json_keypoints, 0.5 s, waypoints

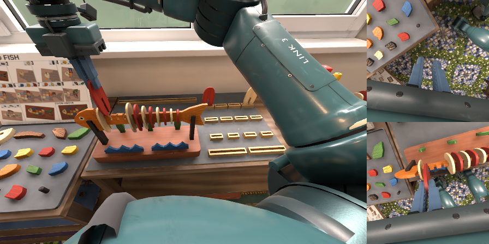R 476 51 1004, -1 0 -100, -34 -94 0, 5. L 343 311 990, 1 1 -100, -92 -39 -1, 17. Base. Head -24 45. Camera 104 -33 1172, 65 -29 -71, -41 -91 0
{"right": {"points": [477.0, 50.4, 1123.9, 480.7, 62.7, 1003.9, 472.1, 39.2, 1003.8]}, "left": {"points": [342.7, 309.6, 1109.6, 326.3, 303.4, 989.5, 360.5, 317.8, 989.8]}, "base": [0.0, 0.0, 0.000], "head": [-0.418, 0.784]}

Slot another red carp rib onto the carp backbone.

{"right": {"points": [476.6, 49.2, 1077.1, 480.1, 61.5, 957.2, 471.7, 38.0, 957.1]}, "left": {"points": [342.7, 309.5, 1109.6, 326.4, 303.3, 989.5, 360.5, 317.7, 989.8]}, "head": [-0.417, 0.784]}
